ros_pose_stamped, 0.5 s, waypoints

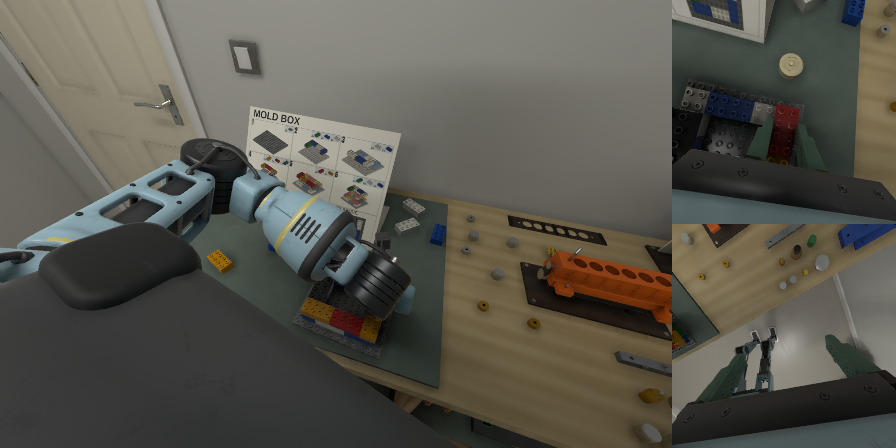R 367 -330 332, 0 0 -100, 0 -100 0, 110. L 426 124 60, 47 9 -88, 18 -98 0, 30. Base. Head 33 45. Camera 127 44 565, 59 38 -71, 54 -84 0
right_pose: {position: {x: 0.3666, y: -0.3305, z: 0.3321}, orientation: {x: -1.000, y: 0.000, z: -0.002, w: 0.001}}
right_gripper: {position: 0.1100}
left_pose: {position: {x: 0.4265, y: 0.1236, z: 0.0596}, orientation: {x: -0.965, y: -0.090, z: -0.247, w: 0.021}}
left_gripper: {position: 0.0303}
base: {forward: 0.0000, left: 0.0000, turn_left: 0.000}
head: {pan: 0.576, tilt: 0.787}

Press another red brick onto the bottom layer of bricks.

right_pose: {position: {x: 0.3680, y: -0.3303, z: 0.3318}, orientation: {x: -1.000, y: 0.000, z: -0.002, w: 0.001}}
left_pose: {position: {x: 0.4299, y: 0.1241, z: 0.0424}, orientation: {x: -0.965, y: -0.089, z: -0.245, w: 0.024}}
left_gripper: {position: 0.0003}
base: {forward: 0.0001, left: -0.0001, turn_left: -0.001}
